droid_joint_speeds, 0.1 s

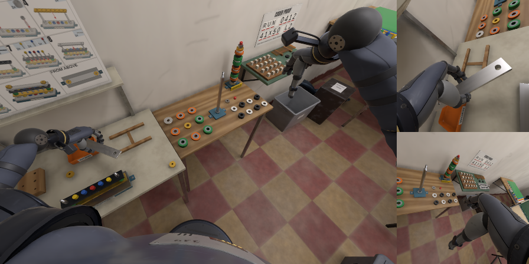R joints 66 38 -46 103 -133 97 -136, 600 -197 1188, 0 0 -100, 100 0 0, 96, tips 15 -12 123, 21 106 124, 4 106 125, -13 107 122, -28 104 102. L joints -34 51 29 104 69 -52 -19, 381 507 926, 0 0 -100, -99 16 0, 30, tips 15 -25 124, 24 -69 126, 6 -70 125, -10 -42 56, -22 -42 51. Torso joints 820. Base. Camera 121 14 1520, 57 10 -82, 18 -98 0

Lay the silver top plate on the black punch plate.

[0.00, 0.00, 0.00, 0.00, 0.01, 0.00, 0.00, 0.00, 0.000, 0.000, 0.000, 0.000, 0.000, 0.000, 0.000, 0.000, 0.000, 0.000, 0.000, 0.000, 0.000, 0.000, 0.000, -0.30, -0.55, 0.43, 0.79, -0.91, -0.30, 1.04, 0.84, 0.000, 0.000, 0.000, 0.000, 0.000, 0.000, 0.000, 0.000, 0.000, 0.000, 0.000, 0.000, 0.000, 0.000, 0.000, -0.003, 0.000, 0.000, 0.00]
